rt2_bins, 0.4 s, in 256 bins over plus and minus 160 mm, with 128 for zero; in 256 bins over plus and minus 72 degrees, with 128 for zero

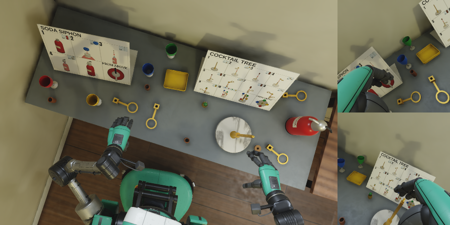R 457 -307 462, 1 34 -94, 100 0 1, 96, tips 15 -12 123, 21 106 124, 4 106 125, -13 107 122, -28 104 102. L 497 158 353, 0 0 -100, -100 0 0, 96, tips 15 12 123, 21 -106 124, 4 -106 125, -13 -107 122, -28 -104 102. Base. Camera 553 6 1414, 6 0 -100, 18 -98 1

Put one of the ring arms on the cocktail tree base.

0 128 128 128 128 128 128 63 128 128 128 124 128 128 129 80 91 130 75 91 134 75 110 128 128 128 128 128 128 0 128 128 128 128 128 128 128 128 128 128 128 128 128 128 128 128 128 128
